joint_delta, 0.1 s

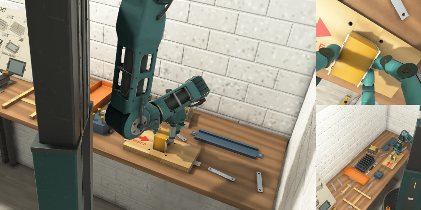R joints -45 -14 111 42 -103 72, 181 216 79, 5 16 -99, 92 -39 -2, 34, tips 0 -51 153, 11 6 154, -11 6 154. Torso joints 811. Base. Camera 88 -767 794, 3 85 -52, 100 2 9

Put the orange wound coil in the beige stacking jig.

R502500502502497500511t500492501i505503500m494503500 B500500500
